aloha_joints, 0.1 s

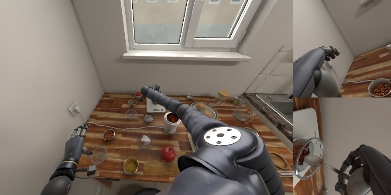R joints 44 38 -40 63 -10 -82 22, 602 -560 127, -35 -73 -58, 90 -43 -1, 0, tips 18 35 106, 19 54 108, 7 44 66, -10 42 58, -22 41 53. L joints 0 20 -28 124 2 -37 24, 497 44 174, 54 -37 -76, -73 24 -64, 96, tips 15 23 117, 21 -117 117, 4 -117 118, -13 -118 115, -27 -112 97. Torso joints 823. Base. Head -37 41. Camera 117 -50 682, 60 -45 -66, -60 -80 0
[-0.006, 0.346, -0.493, 2.167, 0.031, -0.652, 0.422, 1.00, 0.015, 0.023, 0.117, 0.021, -0.117, 0.117, 0.004, -0.117, 0.118, -0.013, -0.118, 0.115, -0.027, -0.112, 0.097, 0.760, 0.667, -0.702, 1.103, -0.176, -1.437, 0.378, 0.00, 0.018, 0.035, 0.106, 0.019, 0.054, 0.108, 0.007, 0.044, 0.066, -0.010, 0.042, 0.058, -0.022, 0.041, 0.053, 0.823, 0.000, 0.000, 0.000, -0.640, 0.717]

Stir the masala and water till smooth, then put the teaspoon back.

[-0.007, 0.347, -0.493, 2.167, 0.032, -0.651, 0.422, 1.00, 0.015, 0.023, 0.117, 0.021, -0.117, 0.117, 0.004, -0.117, 0.118, -0.013, -0.118, 0.115, -0.028, -0.114, 0.095, 0.781, 0.628, -0.710, 1.000, -0.201, -1.382, 0.411, 0.00, 0.019, 0.040, 0.104, 0.020, 0.049, 0.105, 0.007, 0.044, 0.066, -0.010, 0.042, 0.059, -0.021, 0.041, 0.054, 0.823, 0.000, 0.000, 0.000, -0.640, 0.717]
